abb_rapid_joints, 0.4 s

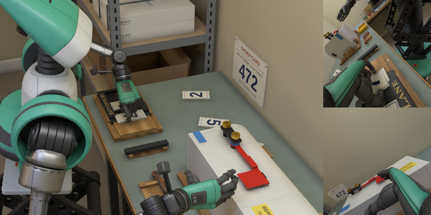R joints -16 28 32 132 87 -50 36, 434 -255 251, 33 90 -28, 94 -32 10, 96, tips 15 -12 123, 21 106 124, 4 106 125, -13 107 122, -28 104 102. L joints 95 111 -117 121 116 -56 -87, 266 360 34, 1 1 -100, -19 98 0, 32, tips 16 -15 111, 16 -79 112, 6 -45 63, -10 -43 56, -22 -41 51. Torso joints 246. Base. Camera 154 -1290 1157, 12 83 -55, 99 -15 -1
T_ROB_R: MoveAbsJ [-15.6,28.4,31.9,132.3,86.7,-50.0,35.8], vmax, fine, tool0;
T_ROB_R: g_MoveTo 96.0;
T_ROB_R: Set_thumb [14.9,-12.0,123.1];
T_ROB_R: Set_index [21.1,105.6,124.2];
T_ROB_R: Set_middle [3.9,106.3,125.3];
T_ROB_R: Set_ring [-12.5,106.7,121.6];
T_ROB_R: Set_little [-28.1,104.4,102.2];
T_ROB_L: MoveAbsJ [95.1,111.1,-116.8,121.0,116.0,-55.6,-87.3], vmax, fine, tool0;
T_ROB_L: g_MoveTo 32.3;
T_ROB_L: Set_thumb [16.5,-14.9,111.2];
T_ROB_L: Set_index [16.0,-79.2,111.6];
T_ROB_L: Set_middle [6.2,-45.3,62.8];
T_ROB_L: Set_ring [-10.4,-42.9,55.9];
T_ROB_L: Set_little [-21.8,-41.3,51.1];
Set_torso [246.1];
Set_base [0.0,0.0,0.0];

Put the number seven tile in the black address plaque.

T_ROB_L: MoveAbsJ [95.1,111.1,-116.9,121.0,116.1,-55.5,-87.4], vmax, fine, tool0;
T_ROB_L: g_MoveTo 37.5;
T_ROB_L: Set_thumb [15.4,-11.2,117.2];
T_ROB_L: Set_index [15.8,-82.6,117.9];
T_ROB_L: Set_middle [6.2,-45.3,62.7];
T_ROB_L: Set_ring [-10.7,-43.3,56.1];
T_ROB_L: Set_little [-20.9,-41.6,52.1];
Set_base [0.1,-0.1,0.0];
